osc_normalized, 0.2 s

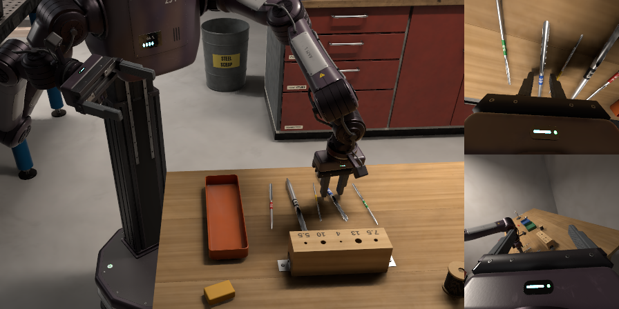R 459 -249 358, 87 49 -7, 46 -85 -25, 110. L 613 178 21, -13 6 -99, -42 -91 0, 32. Camera 1222 -595 761, -66 50 -55, 61 79 0

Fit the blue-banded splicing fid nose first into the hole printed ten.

[0.000, 0.000, 0.000, 0.000, 0.000, 0.000, -1.00, 0.000, 0.005, -0.041, 0.000, 0.000, 0.000, 0.42]
